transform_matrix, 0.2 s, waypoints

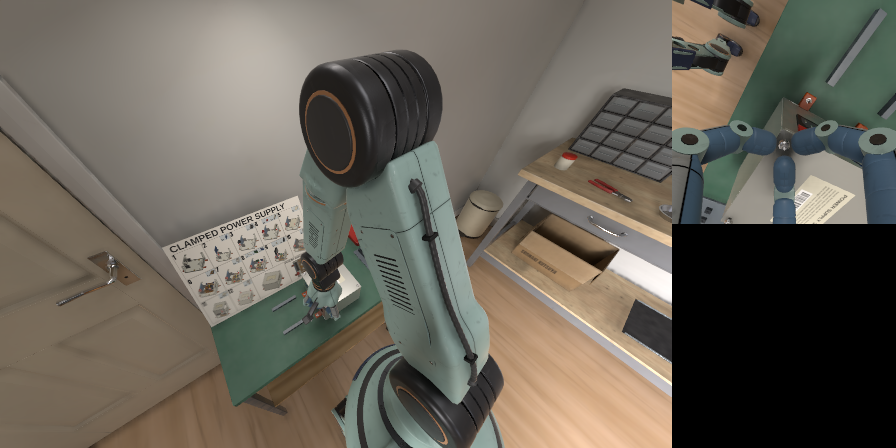R 287 28 94, -1 0 -100, 100 0 -1, 15, tips 0 -16 133, 13 8 133, -13 8 133. Base. Camera 35 165 769, 56 -39 -73, -57 -82 0
matrix: -0.001 1.000 -0.005 0.287 1.000 0.001 0.000 0.028 0.000 -0.005 -1.000 0.094; gripper: 0.015; thumb: 0.000 -0.016 0.133; index: 0.013 0.008 0.133; middle: -0.013 0.008 0.133
base: 0.000 0.000 0.000

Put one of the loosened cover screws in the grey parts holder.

matrix: -0.002 1.000 -0.004 0.287 1.000 0.002 0.000 0.028 0.000 -0.004 -1.000 0.091; index: 0.014 0.007 0.133; middle: -0.014 0.008 0.133
